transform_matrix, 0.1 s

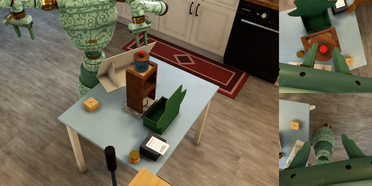R 377 -367 541, -2 0 -100, -48 -88 1, 72. L 554 239 505, 37 6 -93, 19 -98 1, 35. Base. Camera 1754 -96 1402, -67 18 -72, 25 97 1
right matrix: 0.877 -0.480 -0.015 0.377 -0.480 -0.877 0.001 -0.367 -0.014 0.006 -1.000 0.541; gripper: 0.072
left matrix: 0.911 0.187 0.368 0.554 0.177 -0.982 0.060 0.239 0.373 0.011 -0.928 0.505; gripper: 0.035
base: 0.000 0.000 0.000

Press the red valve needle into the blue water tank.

right matrix: 0.877 -0.480 -0.015 0.377 -0.480 -0.877 0.002 -0.368 -0.014 0.006 -1.000 0.541
left matrix: 0.910 0.188 0.369 0.554 0.178 -0.982 0.061 0.239 0.374 0.010 -0.927 0.542
